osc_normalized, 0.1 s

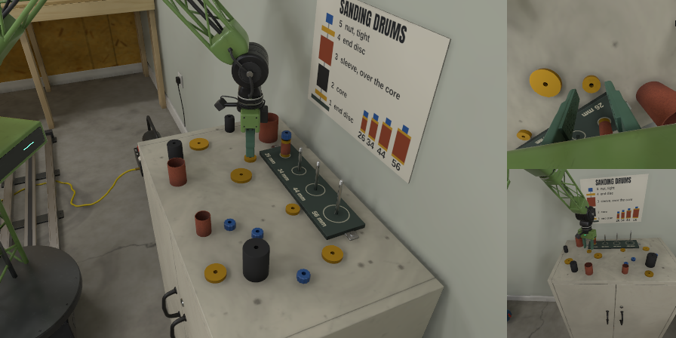R 879 144 30, 0 0 -100, -20 98 0, 45. Base. Camera 1069 -783 656, -15 79 -59, 98 20 1

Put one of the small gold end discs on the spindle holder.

[0.000, 0.000, -0.038, 0.000, 0.000, 0.014, 0.14, 0.000, 0.000, 0.000]
